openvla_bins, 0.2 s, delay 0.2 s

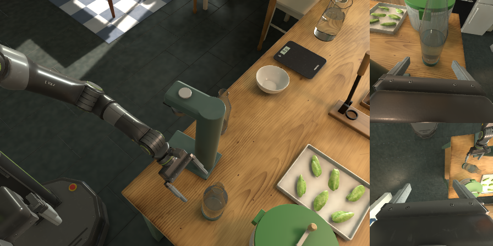R -244 186 433, 0 52 85, 67 -63 39, 110. L 31 212 1005, 66 72 23, -60 68 -42, 110. Camera 1097, 0 -52 -85

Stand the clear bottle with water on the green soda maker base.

128 128 128 128 128 128 255 133 132 128 128 128 128 255
